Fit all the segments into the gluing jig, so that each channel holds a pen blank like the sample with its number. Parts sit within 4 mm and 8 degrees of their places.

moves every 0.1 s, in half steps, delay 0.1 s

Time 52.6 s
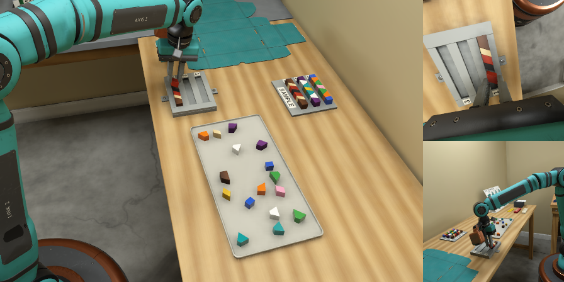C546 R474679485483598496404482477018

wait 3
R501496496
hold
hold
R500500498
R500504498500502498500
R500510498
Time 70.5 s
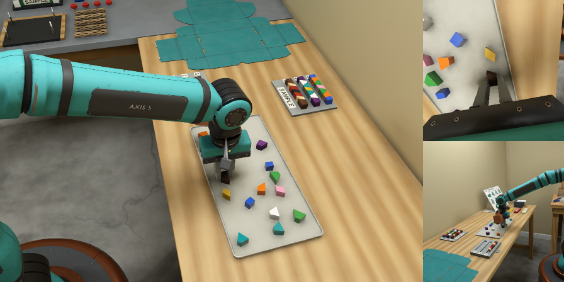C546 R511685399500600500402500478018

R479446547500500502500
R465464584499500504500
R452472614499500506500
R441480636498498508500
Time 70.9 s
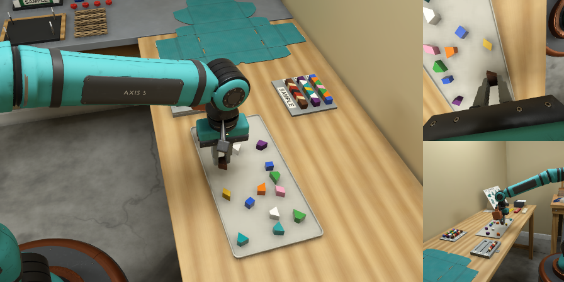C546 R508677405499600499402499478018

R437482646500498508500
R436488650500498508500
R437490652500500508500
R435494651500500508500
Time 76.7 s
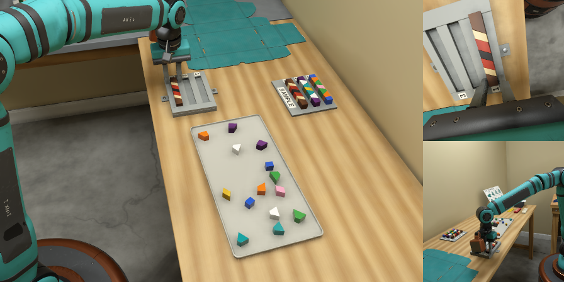C546 R473685491500600500403500478026

R529450463500536500500
R554464436500564500500
R574474414500586500500
R587484397500602500500
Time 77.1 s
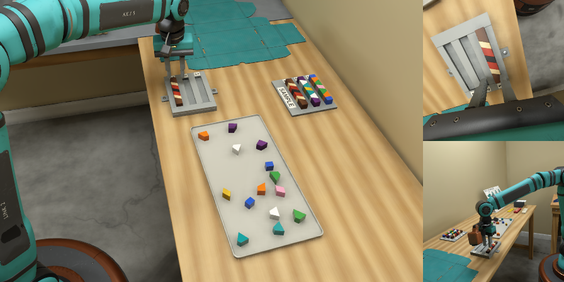C546 R477677487500600500400500494029

R593490390500610500500
R596494387500614498500
R597498385499616498500
R598504386499616498500
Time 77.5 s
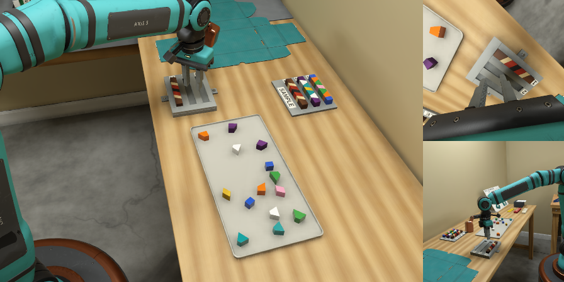C546 R493675468499600500418499558029

R596510388499614498500
R591516393498608499500
R582520402498598499500
R566526423498576499500
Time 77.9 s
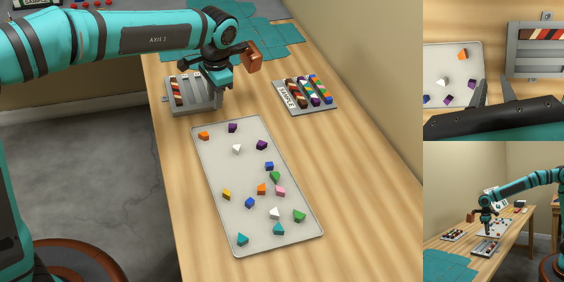C546 R507676452499600501462499593029

R547530444498554500500
R526524469498530498500
hold
hold
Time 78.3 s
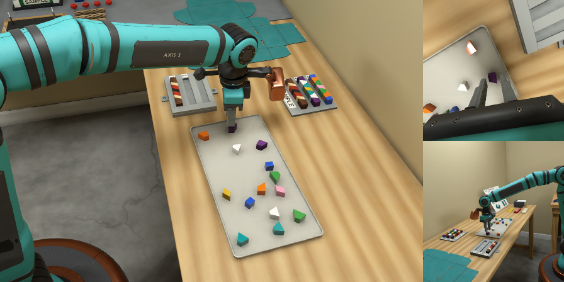C546 R516681441499600500499500600029

hold
R498498498500500500500
hold
hold
hold
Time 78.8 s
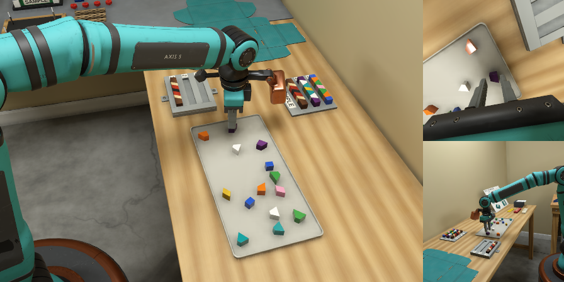C546 R517681441500600500500500600029

R500498500
hold
R500498502
R498498502
hold
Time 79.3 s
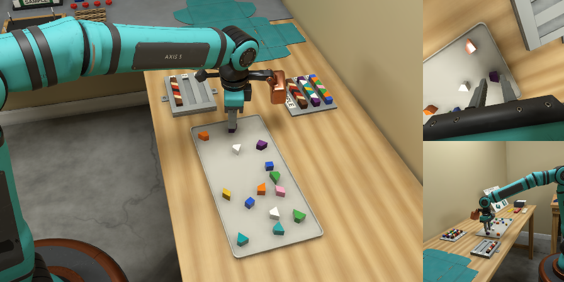C546 R517682441500600500500500600029

hold
hold
R498508500
R498518500
R498526500
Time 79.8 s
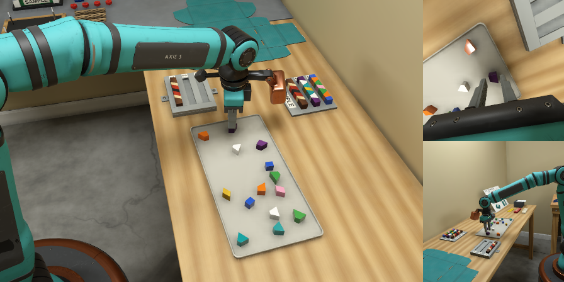C546 R517683442500600500500500600029

R498526500
R498520498
R498512498
hold
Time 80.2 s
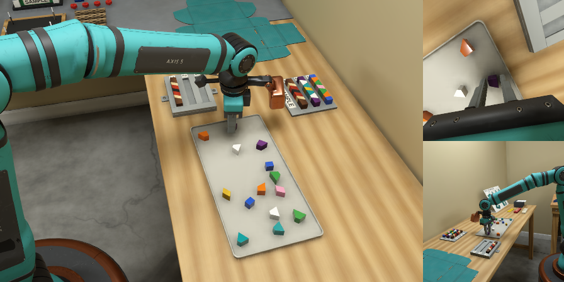C546 R516687442500600500500500600029

hold
hold
R498498500500500500485
hold
hold
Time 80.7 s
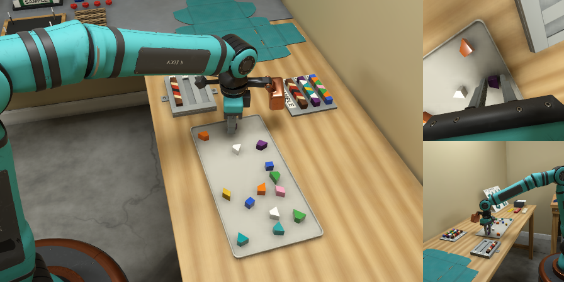C546 R516687442500600500500500600025

hold
hold
R498498498500500500495
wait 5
R498498498
hold
hold
R498468498
R496444500500498500500
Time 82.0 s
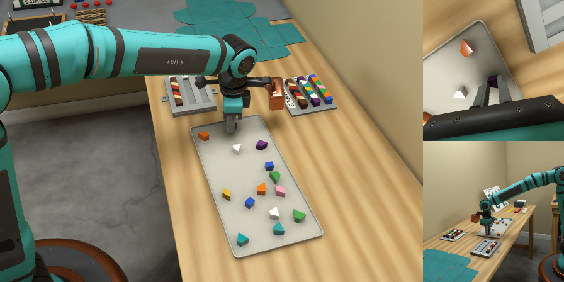C546 R516687441500600500500500600018

R490436506500484500500
R478450514498464500500
R464470529494436498500
R451480541492414497500
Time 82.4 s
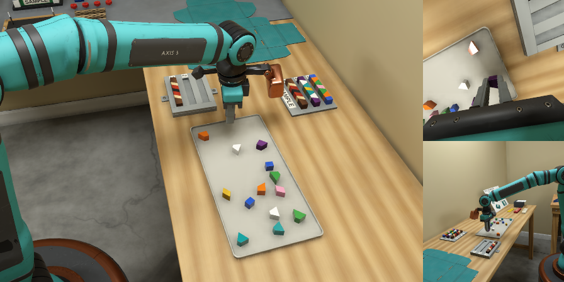C546 R514678443500600499484501599018

R442486547491398494500
R439490551491390495500
R438492552492386494500
R438494555493384493500
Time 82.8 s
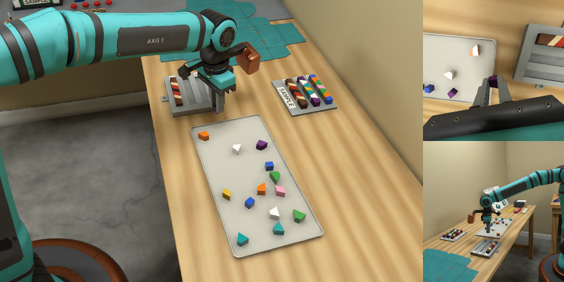C546 R506676450505600495437507578018

R439498555496384490500
R439502556497386490500
R442506553497392490500
R446506549499402492500
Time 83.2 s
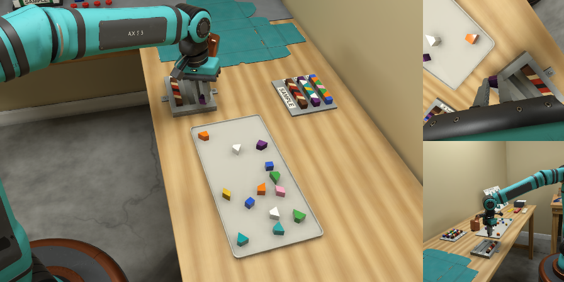C546 R496677460513599497404513523018

R458512539501424494500
R470516526502446496500
R484512515502470498500
R493506505
